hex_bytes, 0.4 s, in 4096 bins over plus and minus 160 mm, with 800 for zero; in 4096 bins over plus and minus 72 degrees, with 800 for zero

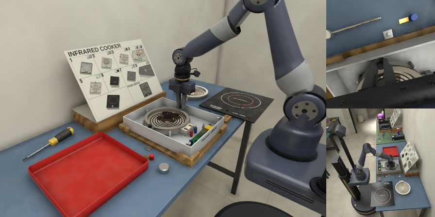R 82 407 837, 1 100 -1, 78 -1 -63, 15. Base. Camera 466, 0 45 89, 100 0 0

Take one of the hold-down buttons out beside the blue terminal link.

7FD8087E8800800800FF9800800800
